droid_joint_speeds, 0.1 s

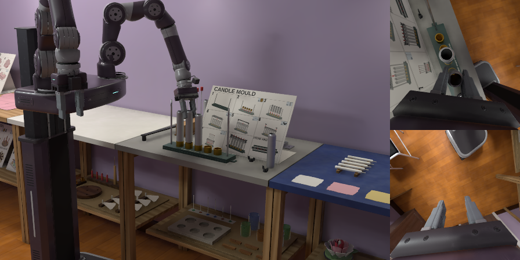R joints 40 22 -13 133 0 38 -15, 300 -388 315, 0 0 -100, 42 91 0, 47. L joints 39 5 65 90 60 28 46, 366 315 166, 32 -27 -91, -64 -77 1, 31. Torso joints 811. Base. Camera 1227 -1514 649, -40 88 -26, 91 42 1

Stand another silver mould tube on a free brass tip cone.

[0.00, 0.00, 0.00, 0.00, 0.00, 0.00, 0.00, 0.50, 0.03, 0.05, 0.09, -0.09, 0.06, -0.02, -0.11, 0.77, 0.000, 0.000, 0.000, 0.00]
